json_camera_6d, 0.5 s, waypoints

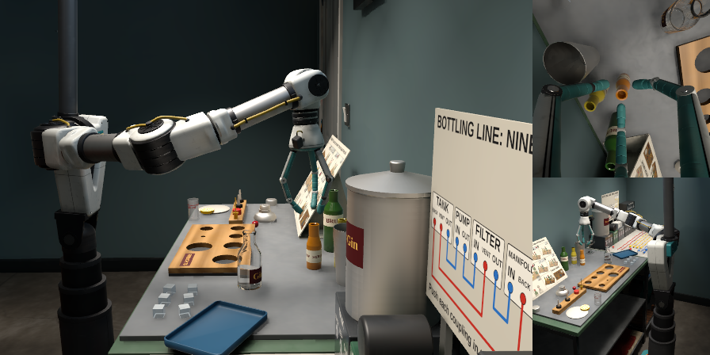R 108 73 1196, 8 98 18, -66 -8 75, 42, tips 0 -28 199, 23 13 199, -23 13 199. Base. Camera 481, -2 -98 -19
{"arm": {"position": [0.108, 0.073, 1.196], "rotation": [-0.750, 0.174, -0.637, -0.656, -0.084, 0.750], "gripper": 0.042, "thumb": [0.000, -0.028, 0.199], "index": [0.023, 0.013, 0.199], "middle": [-0.023, 0.013, 0.199]}, "base": [0.000, 0.000, 0.000]}

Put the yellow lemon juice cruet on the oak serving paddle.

{"arm": {"position": [0.192, 0.072, 1.224], "rotation": [-0.549, 0.215, -0.808, -0.828, -0.006, 0.561], "gripper": 0.047, "thumb": [0.000, -0.030, 0.200], "index": [0.026, 0.015, 0.199], "middle": [-0.026, 0.015, 0.199]}, "base": [0.000, 0.000, 0.000]}
